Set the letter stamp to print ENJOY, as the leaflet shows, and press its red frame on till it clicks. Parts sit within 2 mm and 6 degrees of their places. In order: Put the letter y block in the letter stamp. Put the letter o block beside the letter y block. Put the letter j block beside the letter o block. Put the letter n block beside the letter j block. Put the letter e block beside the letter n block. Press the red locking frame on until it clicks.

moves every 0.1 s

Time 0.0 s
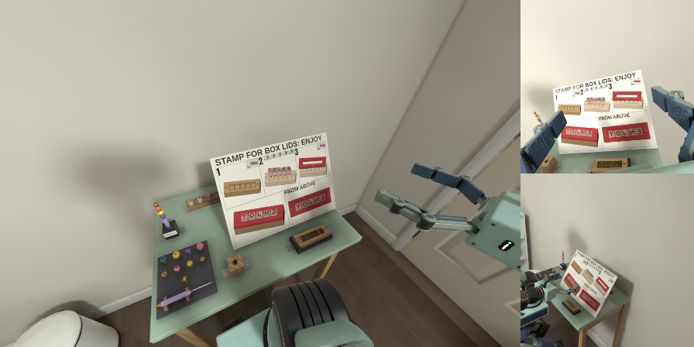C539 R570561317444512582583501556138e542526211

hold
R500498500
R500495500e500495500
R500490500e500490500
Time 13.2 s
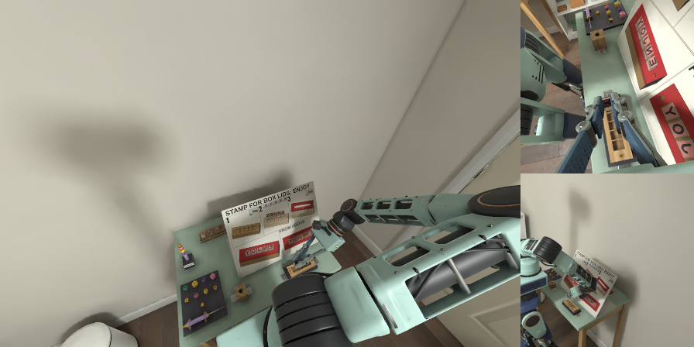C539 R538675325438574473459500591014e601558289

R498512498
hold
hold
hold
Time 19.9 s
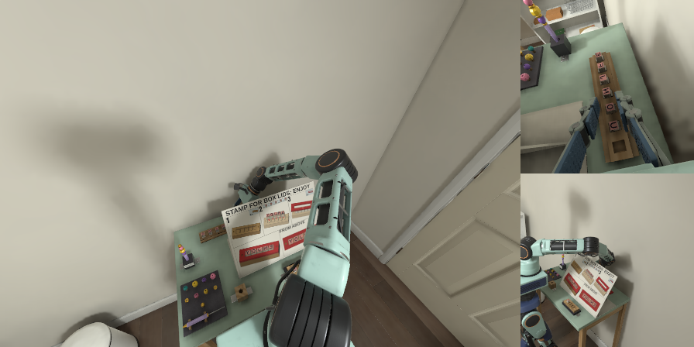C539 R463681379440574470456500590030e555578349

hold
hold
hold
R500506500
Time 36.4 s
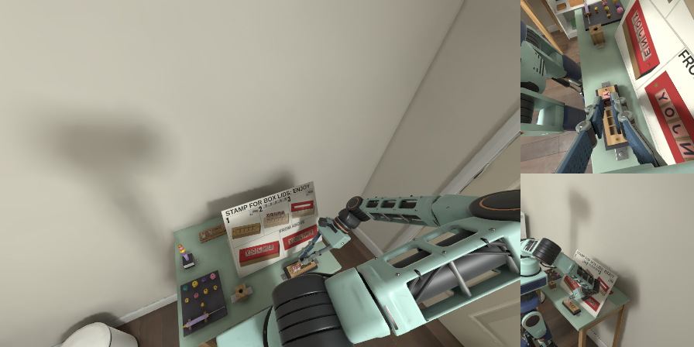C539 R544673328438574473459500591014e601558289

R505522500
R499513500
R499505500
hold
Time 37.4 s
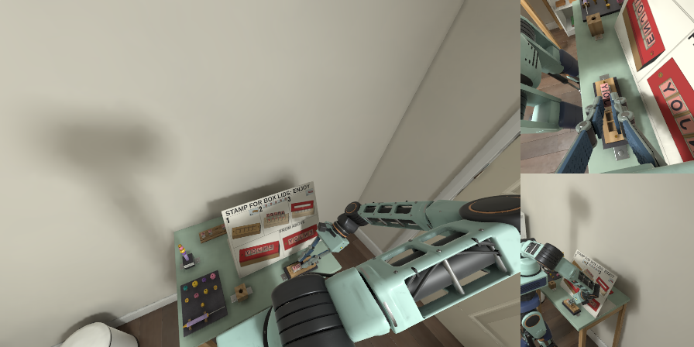C539 R545681328439574472459500591014e603564291

R500506500
R500506500
R500505500
R500503500
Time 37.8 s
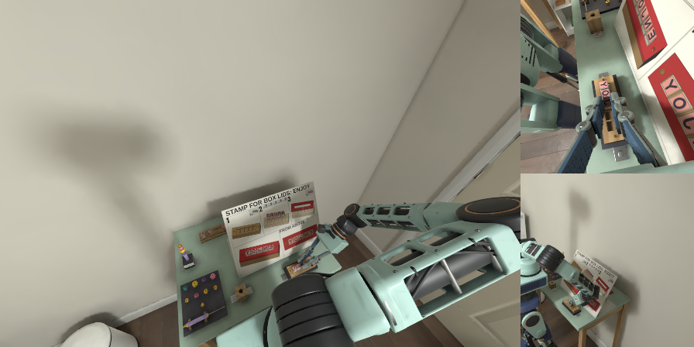C539 R545683328439574472459500591014e603566292

hold
hold
R500500500
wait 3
R500500500500500500510
R500500500500500500507
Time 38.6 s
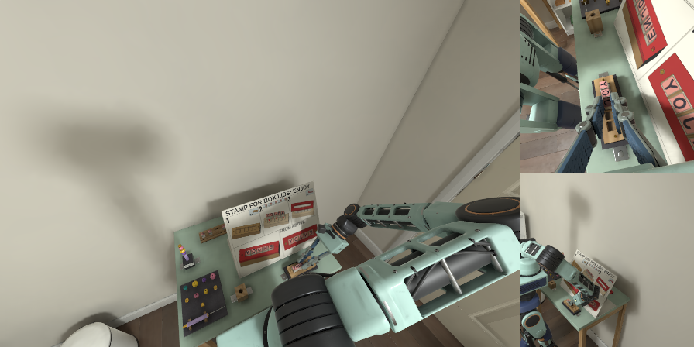C539 R545683328439574473459500591016e603566291

hold
hold
R500497500500500500509
R500488500
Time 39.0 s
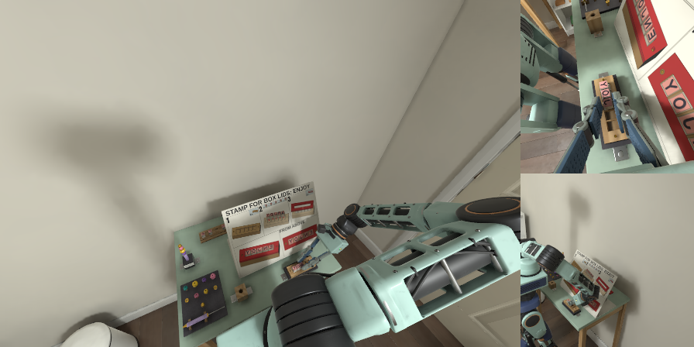C539 R545683328439574473459500591021e603565291

R497477502
R491467505
R485459509
R479455513
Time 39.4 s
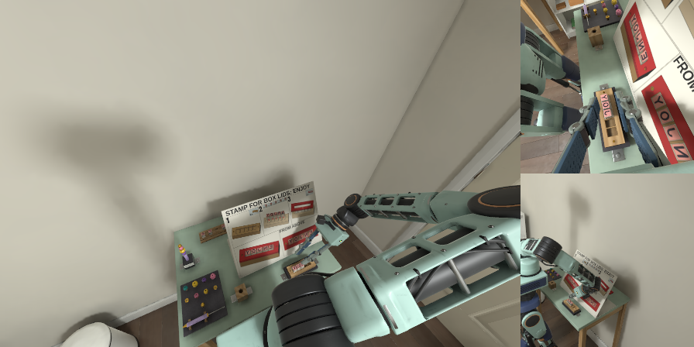C539 R541669330439575473459500591030e600555289

R475454515500499500500
R473454516
R473454517
R473456517
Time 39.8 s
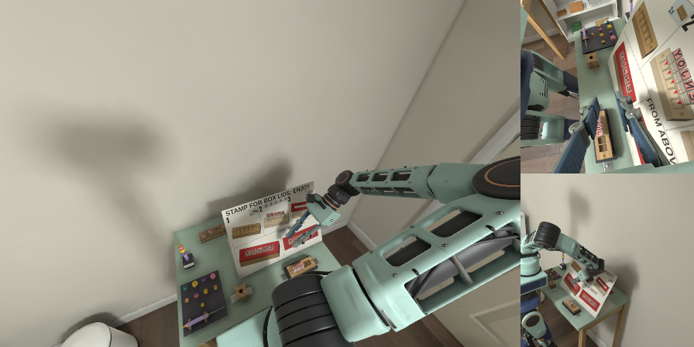C539 R532652336440575472458500591030e592543290

R471456519
R470457522500500502500
R469459523
R469461525
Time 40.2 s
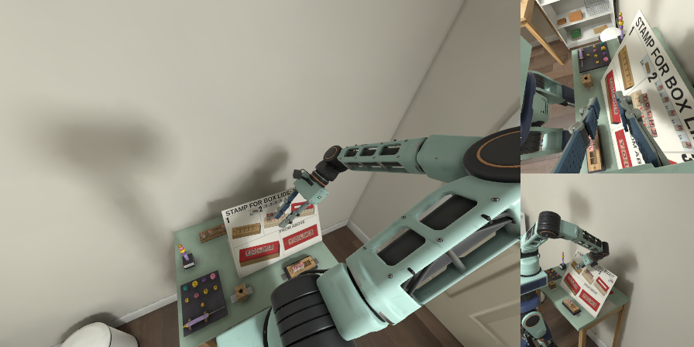C539 R518631345440575472458500591030e584535293

R468463526499499501500
R466465527
R464469529
R463476531
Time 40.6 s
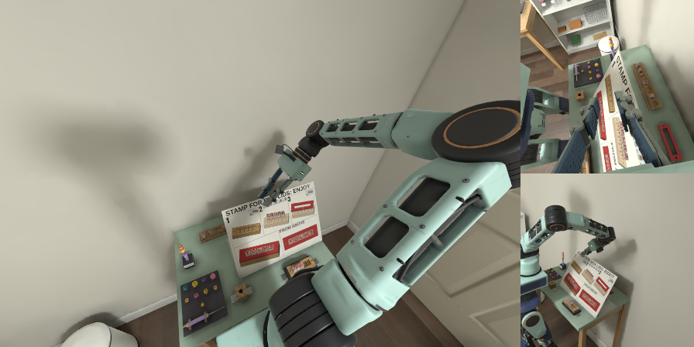C539 R503616357440575471457501590030e576531302

R461487534501500501500
R460503533
R461516531500500501500
R463529527
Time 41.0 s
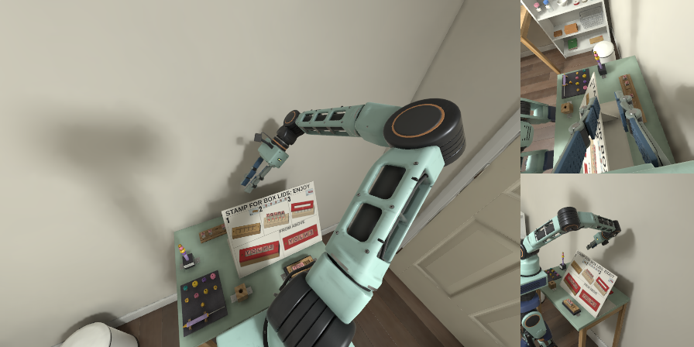C539 R486615371440574470456501590030e567537319

R468538522
R471544515
R474548509
R476550504501500500500
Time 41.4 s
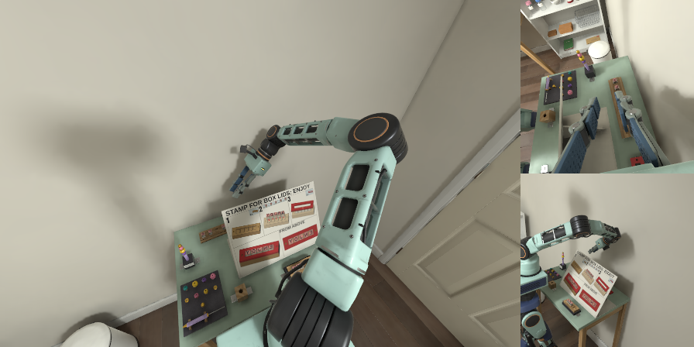C539 R472633377440574470456501590030e561548333

R478551501
R480552499
R480551497
R481550496
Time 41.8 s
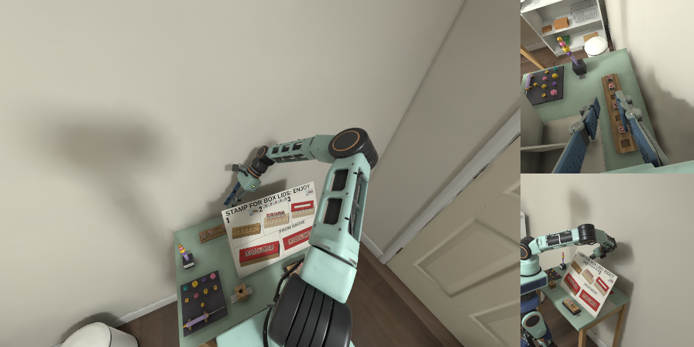C539 R464653377440574469455501589030e557561342

R482549496
R485547497501500499500
R488541497
R493531498
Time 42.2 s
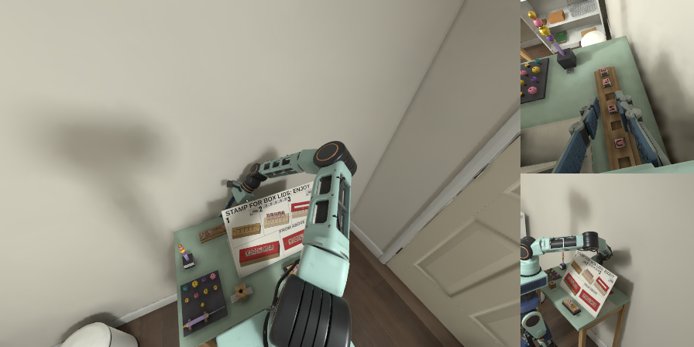C539 R456676375440574469455500589030e551574349

R499520499
R501509500
hold
hold
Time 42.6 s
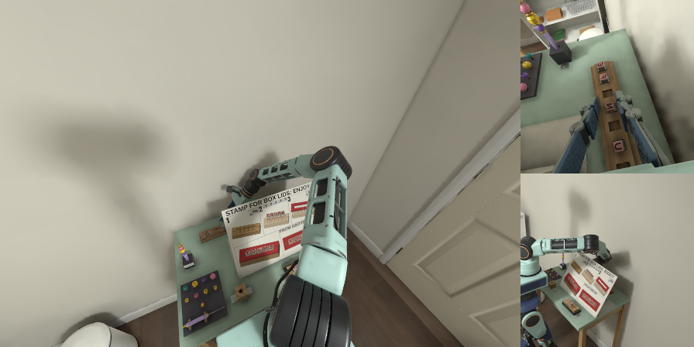C539 R456681375440574470455500589030e551577350

R500506500
R499512500
R499515499
R500513500
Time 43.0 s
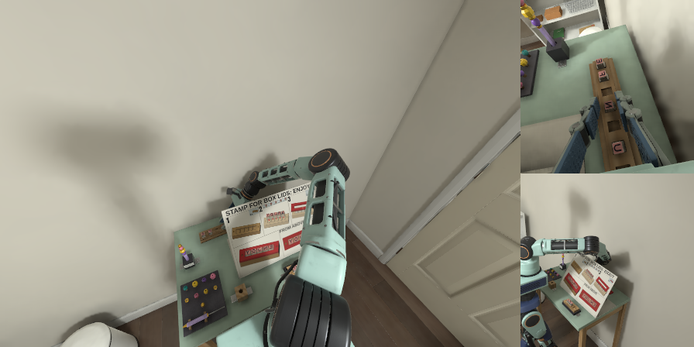C539 R456685375440574470455500589030e550580351

R500507500
R500502500
hold
R500500500500500500479
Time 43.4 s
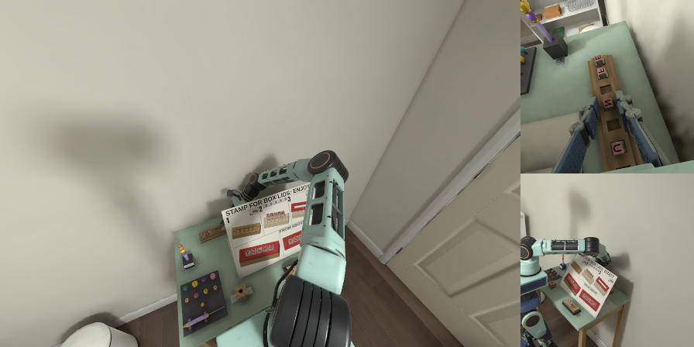C539 R456687375440574470455500589030e550581351

hold
hold
hold
hold
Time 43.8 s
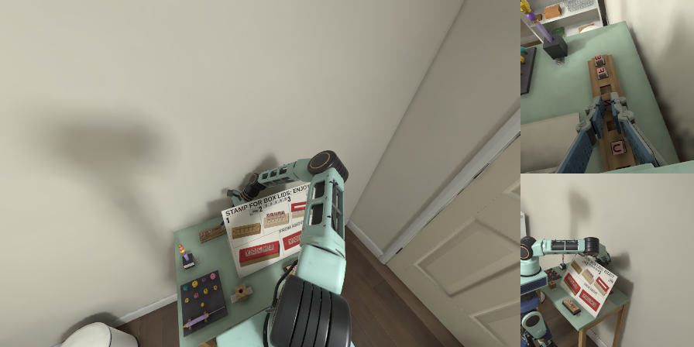C539 R456687375440574470455500589014e550581351

hold
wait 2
R500490500
R500478500
R502465501
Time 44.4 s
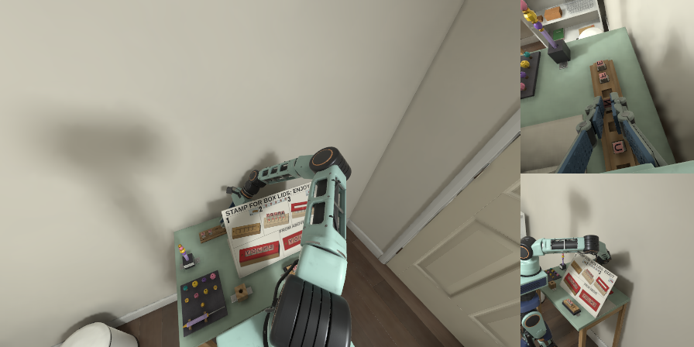C539 R456680375440575470455500589014e550578350

R505456501
R512450503
R518448503
R522449504
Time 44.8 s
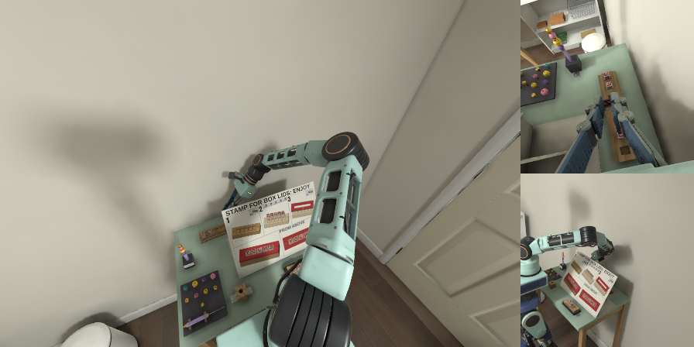C539 R462659376441575471456500590014e555563344

R523449503499500501500
R524449501
R525450499
R527450498
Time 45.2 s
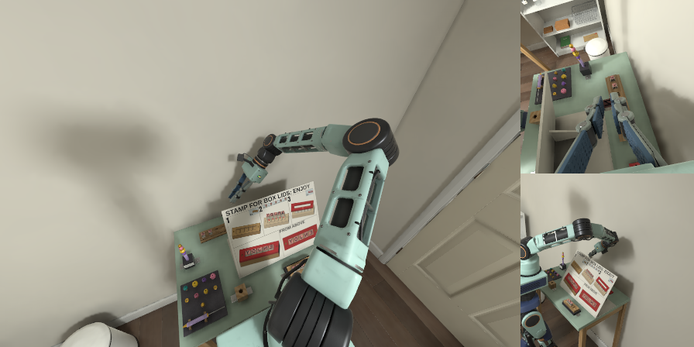C539 R472637377440575471456500590014e561551334

R527452496
R529454492
R532456487e511474468
R536462481500501500500
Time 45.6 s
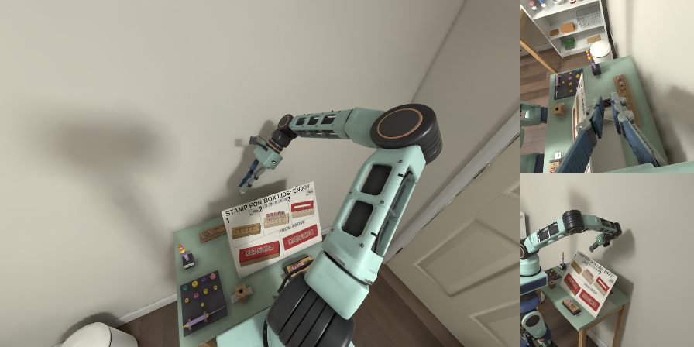C539 R486617373440575471456500590014e567539322

R539472476
R541488471
R542503469
R542517469
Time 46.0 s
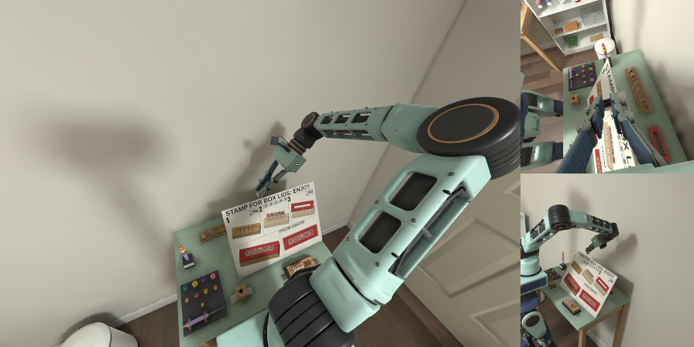C539 R503614360440575472457499590014e574532305

R540528472
R537535474499500500500
R535538476
R534539477
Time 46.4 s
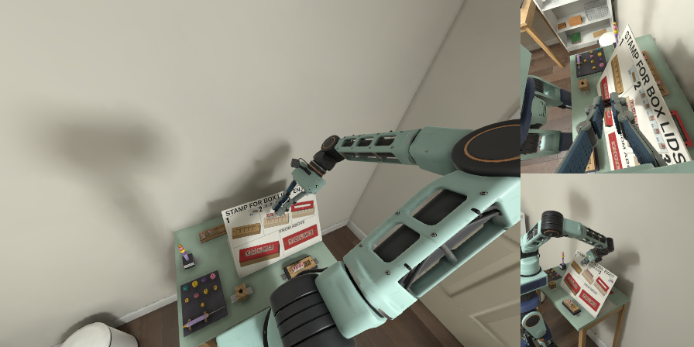C539 R519629349439574472458500591014e583535296

R533540478500500499500
R532541480
R532543480
R531543482500500499500
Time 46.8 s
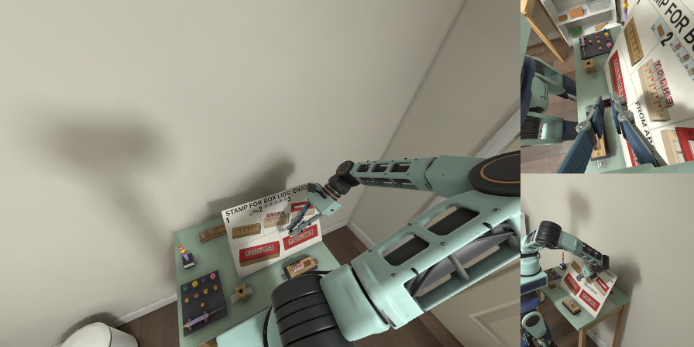C539 R533647341439574472458500591014e592543291

R530543482
R530545482
R529544483500501499500
R524542485
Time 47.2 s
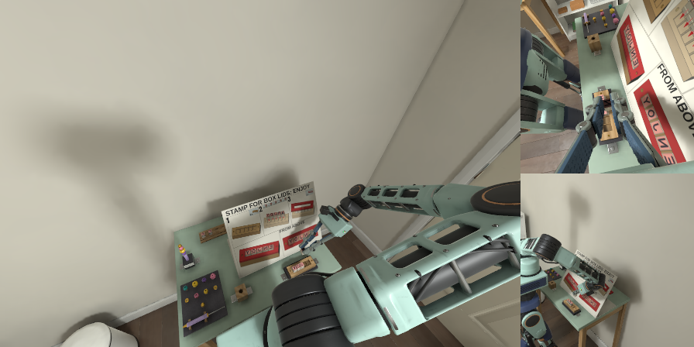C539 R546666333438573472459500591014e599555289

R518540487
R509532492
R501523496
R498512499
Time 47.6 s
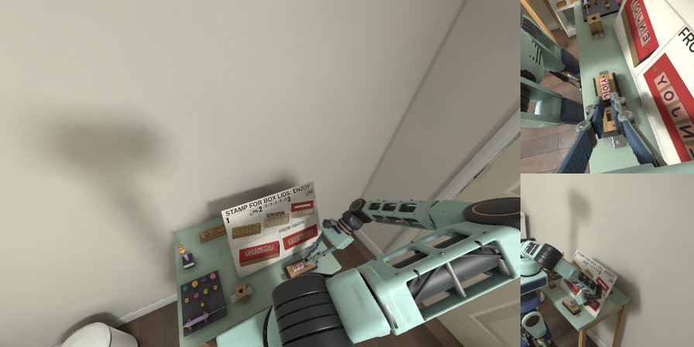C539 R549678330438574472459500591014e603564290

hold
R500500500
hold
hold
R500502500
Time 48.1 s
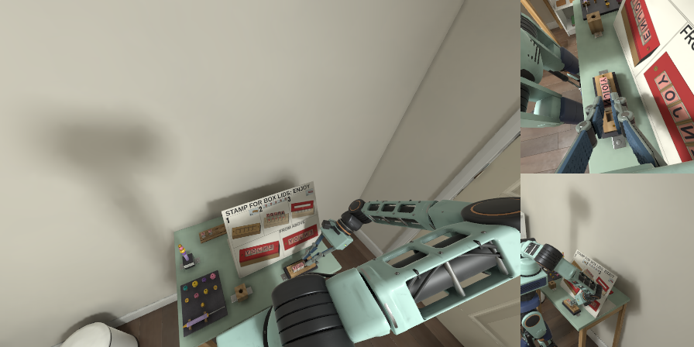C539 R549679330439574472459500591014e603564290

R500504500
R500505500
R500505500
R500505500
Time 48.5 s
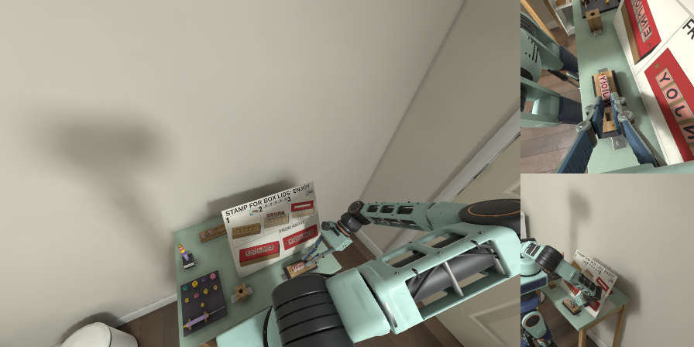C539 R549681330439574472459500591014e604566291

R500506500
R500506500
hold
hold
R500500500
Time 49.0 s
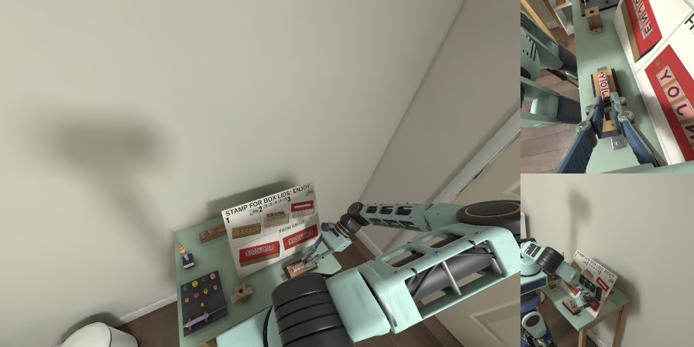C539 R549683330439574472459500591014e604567291

hold
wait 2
R500500500500500500510
R500500500500500500507
hold
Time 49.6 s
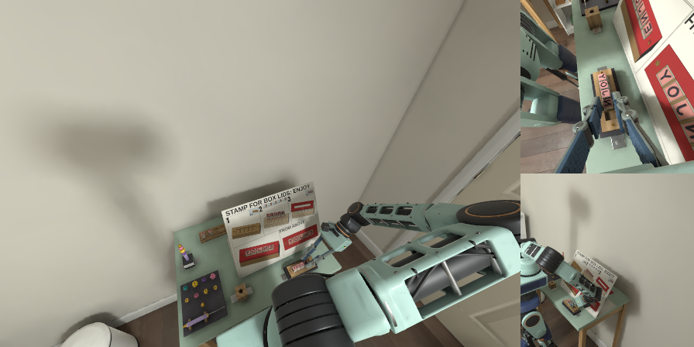C539 R549683330439574472459500591021e604567291

hold
R500497500500500500509
R499488499
R494479499
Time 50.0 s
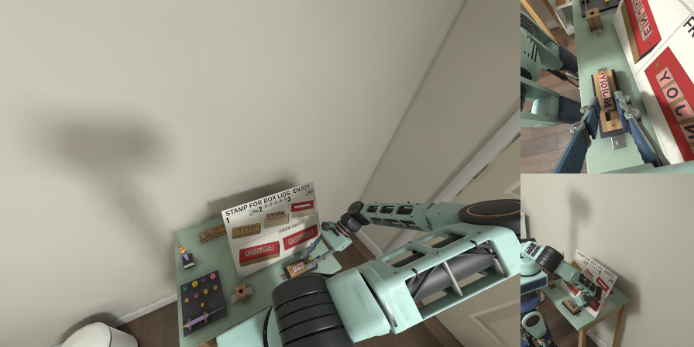C539 R549682330439574472459500591028e603565290

R483472499
R470470498
R459470498
R453473497500499500500
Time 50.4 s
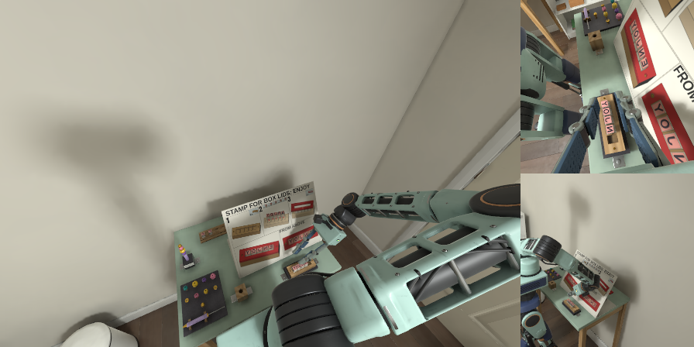C539 R537668329439575472459500591030e599554289

R452474497
R451474497
R451474497
R452474497
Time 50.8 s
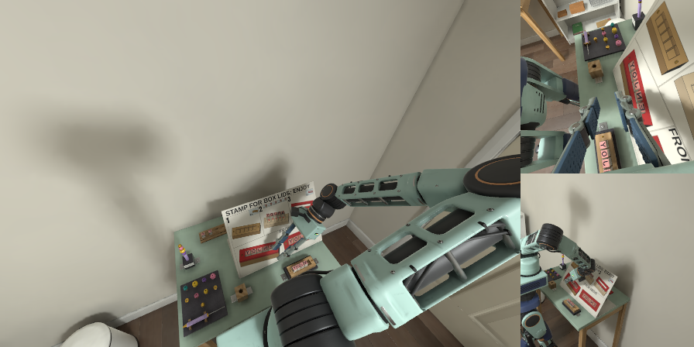C539 R519659327440575472458500591030e592545293

R452474498
R451474499500500502500
R451475501
R450475503
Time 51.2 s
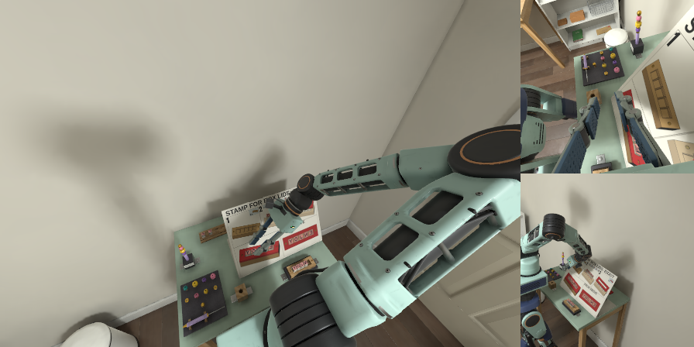C539 R495646326440575472457500590030e583537298

R450475505500500501500
R450476507
R449477510
R450480513500500502500
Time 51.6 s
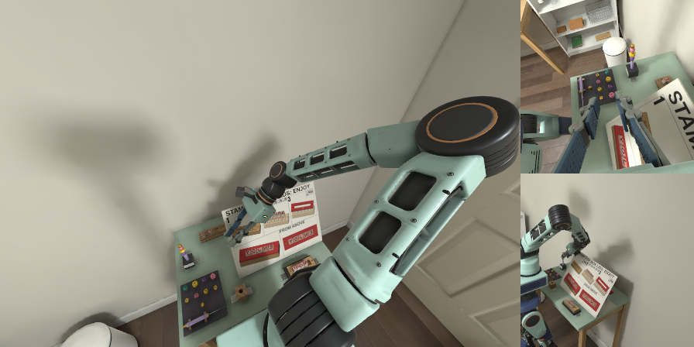C539 R474636328441575471457501590030e572531307

R450483517
R452489523500500501500
R454497530
R459505535500500501500e472518539
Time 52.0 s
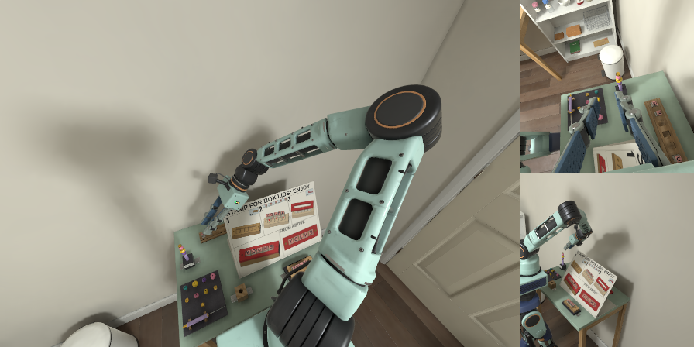C539 R453631337441575470456501590030e558532321

R464513538
R468521540501500501500
R474529539
R480537535
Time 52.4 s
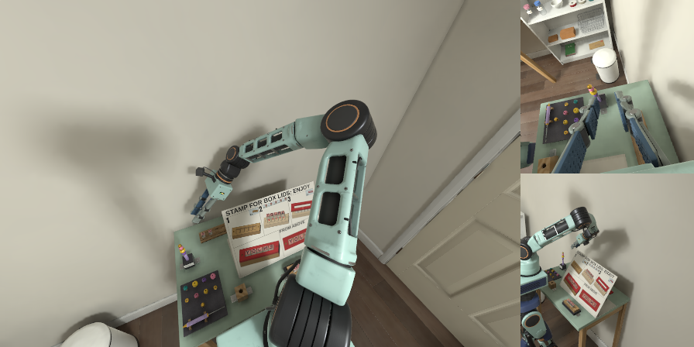C539 R439638351440574469455501589030e545543337

R486544529
R491550522501500500500
R495554514
R498554508
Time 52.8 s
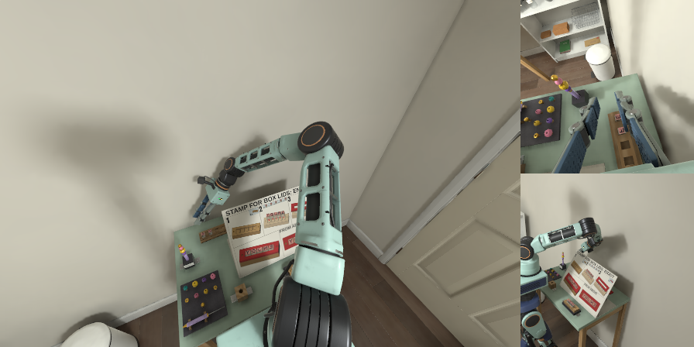C539 R433660363440574469455501589030e538560348

R501550504
R502543502
R501533500
R500521500
